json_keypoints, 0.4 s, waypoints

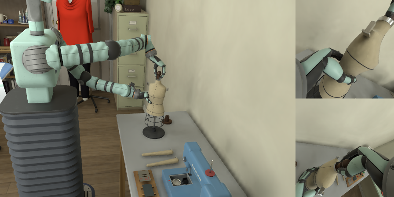R 611 -29 380, 0 0 -100, 65 -76 0, 15, tips 12 25 104, 18 53 105, 3 52 105. L 604 -21 219, 36 -92 -17, -93 -37 0, 57, tips 13 -5 104, 18 -74 105, 4 -74 105. Base. Camera 236 -1281 860, 22 87 -43, 97 -22 6
{"right": {"points": [610.9, -29.8, 499.8, 599.3, -16.3, 379.9, 622.1, -42.6, 379.8], "thumb": [12.2, 24.8, 104.4], "index": [18.2, 52.6, 105.5], "middle": [3.2, 51.6, 105.1]}, "left": {"points": [560.9, 89.3, 239.5, 568.7, -34.7, 218.5, 640.3, -6.4, 218.8], "thumb": [12.8, -4.6, 104.4], "index": [17.6, -74.0, 105.5], "middle": [3.7, -74.3, 105.0]}, "base": [0.0, 0.0, 0.000]}

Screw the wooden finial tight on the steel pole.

{"right": {"points": [610.7, -29.3, 500.2, 596.5, -12.9, 380.2, 624.4, -45.2, 380.1], "thumb": [11.8, 20.5, 104.8], "index": [18.1, 56.5, 105.8], "middle": [3.1, 55.1, 105.6]}, "left": {"points": [560.5, 89.7, 239.7, 575.4, -31.5, 218.8, 632.8, -8.7, 219.0], "thumb": [14.2, -22.5, 103.4], "index": [17.5, -61.4, 105.1], "middle": [3.7, -67.2, 104.2]}, "base": [0.0, 0.1, 0.000]}
